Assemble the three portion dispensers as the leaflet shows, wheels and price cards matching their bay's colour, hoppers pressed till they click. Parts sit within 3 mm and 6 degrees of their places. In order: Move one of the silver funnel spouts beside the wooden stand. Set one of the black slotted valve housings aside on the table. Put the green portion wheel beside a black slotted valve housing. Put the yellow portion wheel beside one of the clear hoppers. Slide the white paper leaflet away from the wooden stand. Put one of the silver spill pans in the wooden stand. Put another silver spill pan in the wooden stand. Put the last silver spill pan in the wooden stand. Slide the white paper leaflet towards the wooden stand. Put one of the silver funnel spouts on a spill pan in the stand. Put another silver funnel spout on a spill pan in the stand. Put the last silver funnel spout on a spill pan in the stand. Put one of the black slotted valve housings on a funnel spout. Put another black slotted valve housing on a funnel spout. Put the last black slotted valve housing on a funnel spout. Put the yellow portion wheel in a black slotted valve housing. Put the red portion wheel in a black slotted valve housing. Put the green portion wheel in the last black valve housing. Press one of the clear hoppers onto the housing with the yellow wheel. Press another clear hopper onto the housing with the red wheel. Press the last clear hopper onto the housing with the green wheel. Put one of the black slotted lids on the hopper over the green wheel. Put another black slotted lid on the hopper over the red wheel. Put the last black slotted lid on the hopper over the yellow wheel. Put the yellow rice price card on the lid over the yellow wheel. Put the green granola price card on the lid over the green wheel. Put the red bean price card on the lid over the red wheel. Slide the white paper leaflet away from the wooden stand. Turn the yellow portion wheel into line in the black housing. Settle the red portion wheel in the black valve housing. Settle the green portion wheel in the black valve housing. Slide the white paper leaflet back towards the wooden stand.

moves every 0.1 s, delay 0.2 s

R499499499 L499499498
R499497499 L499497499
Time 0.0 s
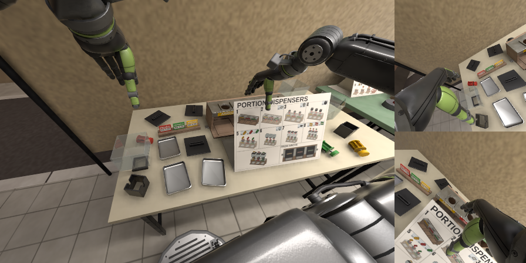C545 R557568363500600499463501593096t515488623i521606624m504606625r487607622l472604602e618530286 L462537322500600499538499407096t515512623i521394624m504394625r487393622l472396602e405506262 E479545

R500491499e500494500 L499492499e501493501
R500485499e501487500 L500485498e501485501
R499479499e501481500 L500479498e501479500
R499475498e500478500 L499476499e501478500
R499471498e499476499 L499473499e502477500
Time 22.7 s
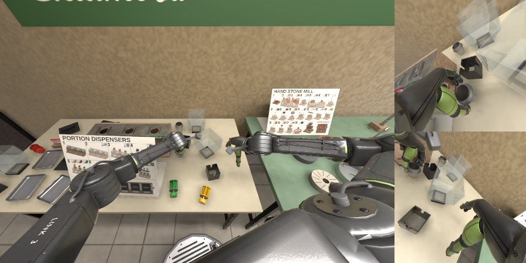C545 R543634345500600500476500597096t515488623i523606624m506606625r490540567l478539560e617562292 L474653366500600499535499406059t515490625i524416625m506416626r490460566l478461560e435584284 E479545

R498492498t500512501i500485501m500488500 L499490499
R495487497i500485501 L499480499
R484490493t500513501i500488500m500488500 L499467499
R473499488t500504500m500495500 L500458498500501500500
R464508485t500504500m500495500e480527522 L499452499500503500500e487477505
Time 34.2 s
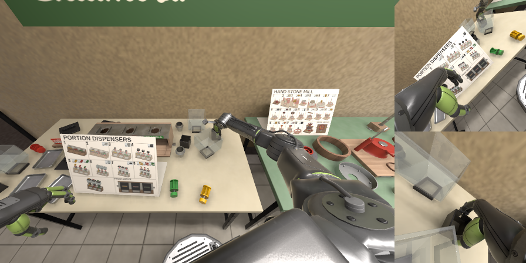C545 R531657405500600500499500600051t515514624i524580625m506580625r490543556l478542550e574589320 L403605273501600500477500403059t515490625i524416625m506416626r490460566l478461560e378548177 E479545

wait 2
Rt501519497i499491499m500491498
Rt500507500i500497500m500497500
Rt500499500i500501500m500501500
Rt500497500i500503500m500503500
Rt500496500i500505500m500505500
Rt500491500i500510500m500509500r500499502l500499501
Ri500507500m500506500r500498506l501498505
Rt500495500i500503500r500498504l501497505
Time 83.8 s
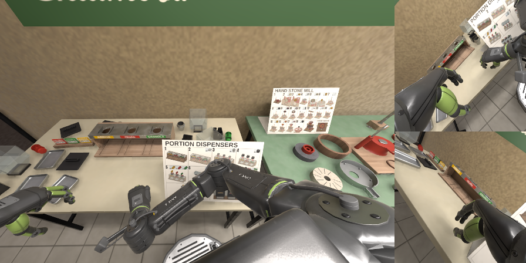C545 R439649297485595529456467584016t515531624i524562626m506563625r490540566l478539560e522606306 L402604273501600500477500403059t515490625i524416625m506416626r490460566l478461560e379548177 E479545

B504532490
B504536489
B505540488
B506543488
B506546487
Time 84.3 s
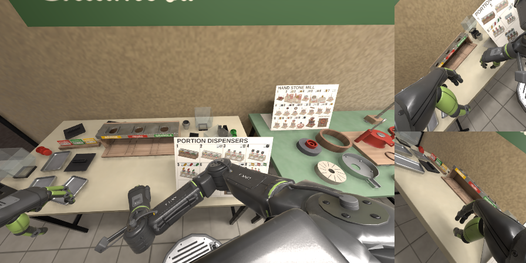C545 R439649297485595529456467584016t515531624i524562626m506563625r490540566l478539560e523606306 L402604273501600500477500403059t515490625i524416625m506416626r490460566l478461560e380548177 E479545

B506548485
B506551484
B507553484
B507556484
B507557484
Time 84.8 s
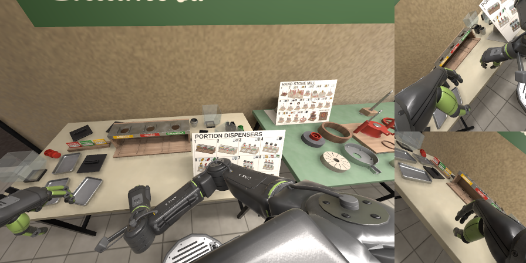C545 R439649298485595529456467584016t515531624i524562626m506563625r490540566l478539560e524606307 L403604273501600500477500403059t515490625i524416625m506416626r490460566l478461560e381548177 E479545

B508559483
B508559482
B508560482
B508560482
B508561482
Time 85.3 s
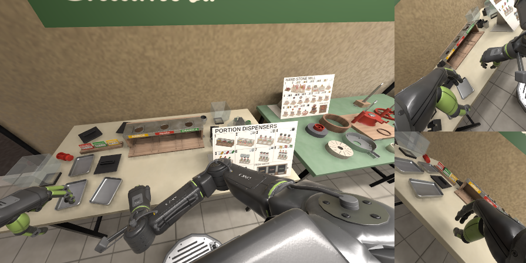C545 R439649298485595529456467584016t515531624i524562626m506563625r490540566l478539560e522606306 L403604273501600500477500403059t515490625i524416625m506416626r490460566l478461560e378548177 E479545

B508561482
B508560482
B508559483
B507558483
B507556483
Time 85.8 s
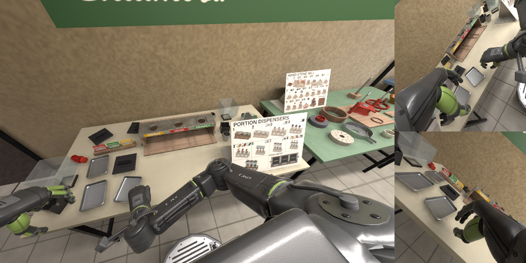C545 R439649298485595529456467584016t515531624i524562626m506563625r490540566l478539560e525606307 L403604273501600500477500403059t515490625i524416625m506416626r490460566l478461560e382548178 E479545

B507554484
B507552485
B507550485
B506547486
B506544487
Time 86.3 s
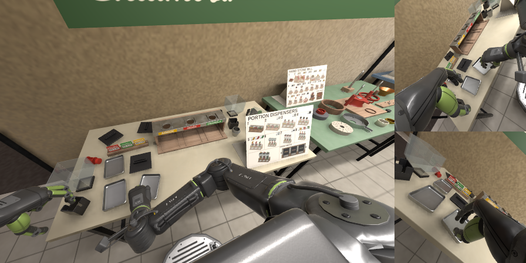C545 R440649298485595529456467584016t515531624i524562626m506563625r490540566l478539560e525606307 L403604273501600500477500403059t515490625i524416625m506416626r490460566l478461560e381548178 E479545

B505542488
B505538489
B504534490
B504530491
B503526492
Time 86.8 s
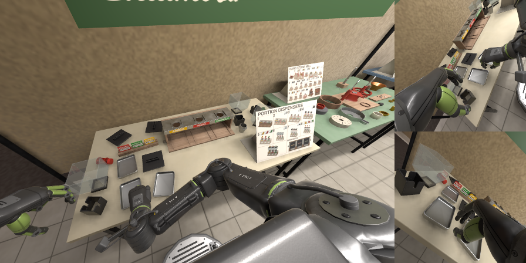C545 R440649298485595529456467584016t515531624i524562626m506563625r490540566l478539560e525606307 L403604274501600500477500403059t515490625i524416625m506416626r490460566l478461560e380548178 E479545

B502522493
B502518495
B502514496
B501510497
hold
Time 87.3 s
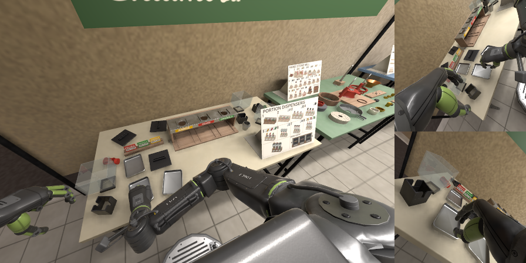C545 R440649298485595529456467584016t515531624i524562626m506563625r490540566l478539560e524606306 L403604273501600500477500403059t515490625i524416625m506416626r490460566l478461560e379548178 E479545

hold
hold
hold
hold
hold
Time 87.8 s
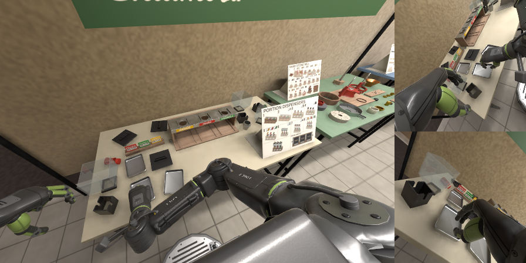C545 R439649298485595529456467584016t515531624i524562626m506563625r490540566l478539560e522606306 L403604273501600500477500403059t515490625i524416625m506416626r490460566l478461560e378548177 E479545

R502506499t500499500i500501500
R504513499
R505520500500499500500
R504523500
R503520499
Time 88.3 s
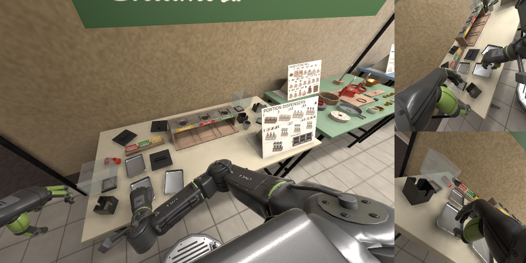C545 R440655298485595529455468583017t515531624i524563626m506563625r490540566l478539560e524608305 L403604273501600500477500403059t515490625i524416625m506416626r490460566l478461560e378548177 E479545

R501516499t500505500i500494500m500495500e499503496
R501511500
R501506500i500494500m500494500
Rt500504500i500494500m500494500
Rt500504500i500494500m500494500
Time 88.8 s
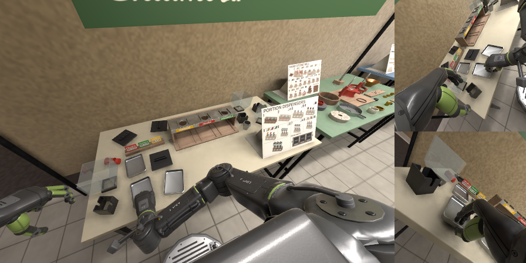C545 R441663298485595529455467583009t515535624i524558626m506558626r490540566l478539560e525610303 L403604273501600500477500403059t515490625i524416625m506416626r490460566l478461560e378548177 E479545

Ri500494499m500494499
Rt500501500i500497499m500499499
Rt501507498i499495498m500496498r500500499l501500499
Rt502514494i498493497m499493496r500500497l501500497
Rt502520492i497490496m499490495
Rr500500497l501500497
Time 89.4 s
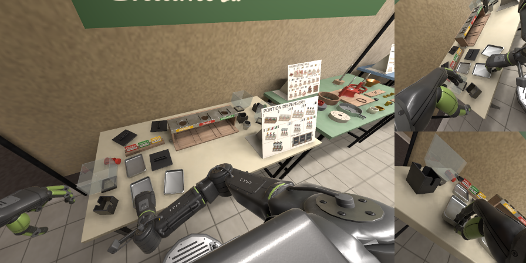C545 R441663298485595529455468583000t515538624i524553626m507553625r490540565l479539559e525610303 L403604273501600500477500403059t515490625i524416625m506416626r490460566l478461560e378548177 E479545

Ri497490496r500500497l501501497
hold
R501498499r500500497l500500498
R501490499r500500497l500500498
R502480500
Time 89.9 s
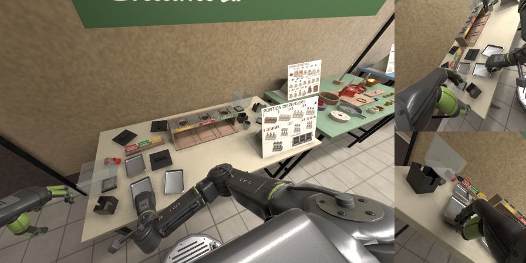C545 R441663298485595528455468583000t515539624i524552625m506552625r490540561l479540555e525610303 L403604273501600500477500403059t515490625i524416625m506416626r490460566l478461560e378548177 E479545

R509470505
R517465509m499490495r500501498l500501499e511487519
R530471516e523486523
R540480522501501500500e536488522
R545484526t503518493r499501499l500501499e543487521
